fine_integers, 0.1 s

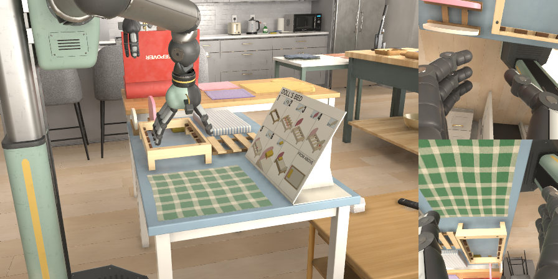R 315 -301 227, 1 26 -97, -100 2 0, 126, tips 0 -75 145, 23 74 147, 0 74 147, -23 74 147. L 288 441 379, 0 0 -100, 0 -100 0, 41, tips 0 30 145, 23 -29 147, 0 -29 147, -23 -29 147. Base. Camera 79 -1301 534, 28 91 -31, 95 -30 -3
31459,-30050,22736,-20637,20946,2687,12610,0,-7531,14509,2303,7364,14673,0,7364,14674,-2303,7364,14674,28785,44099,37946,31416,1,-34,4135,0,3047,14498,2303,-2858,14667,0,-2858,14667,-2303,-2858,14667,0,0,0

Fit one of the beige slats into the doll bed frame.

31497,-29888,22780,-20644,20945,2674,12610,0,-7528,14510,2303,7360,14675,0,7360,14675,-2303,7360,14675,28828,44280,37860,31412,2,-16,4149,0,3039,14506,2303,-2894,14674,0,-2894,14674,-2303,-2894,14674,3727,4220,-110
